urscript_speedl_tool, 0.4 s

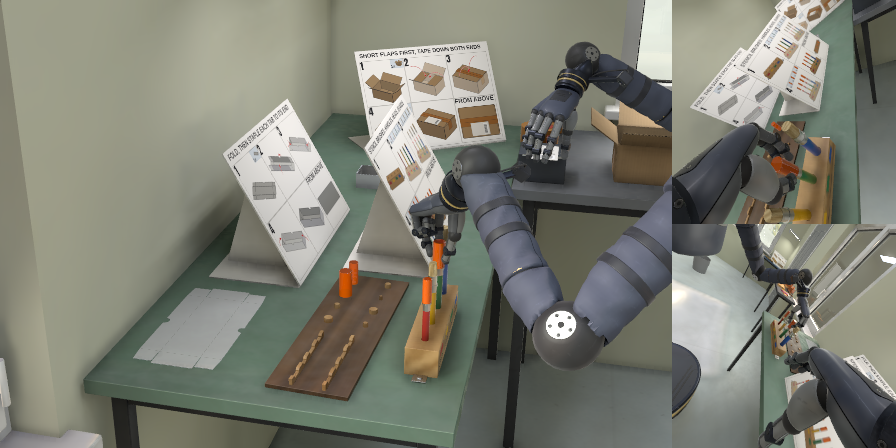R 443 595 1801, -12 98 -16, -58 -21 -79, 96, tips 15 -12 123, 21 106 124, 4 106 125, -13 107 122, -28 104 102. L 181 662 1470, -3 100 3, 43 4 -90, 18, tips 15 -30 124, 24 -61 124, 5 -64 125, -10 -43 55, -22 -42 51. Base. Camera 1618, 0 38 92, 100 0 0

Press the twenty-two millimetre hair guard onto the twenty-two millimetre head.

speedl(in_tool([0.000, 0.000, 0.000, 0.00, 0.00, 0.00]), a=5) # right
rq_move(0) # right
set_thumb([0.000, 0.000, 0.000]) # right
set_index([0.000, 0.000, 0.000]) # right
set_middle([0.000, 0.000, 0.000]) # right
set_ring([0.000, 0.000, 0.000]) # right
set_little([0.000, 0.000, 0.000]) # right
speedl(in_tool([0.000, 0.000, -0.007, 0.00, 0.00, 0.00]), a=5) # left
rq_move(185) # left
set_thumb([0.000, 0.011, 0.001]) # left
set_index([-0.001, -0.014, 0.001]) # left
set_middle([0.001, -0.009, 0.001]) # left
set_ring([0.002, 0.006, 0.013]) # left
set_little([-0.002, 0.002, 0.005]) # left
set_base([0.000, 0.000, 0.000])
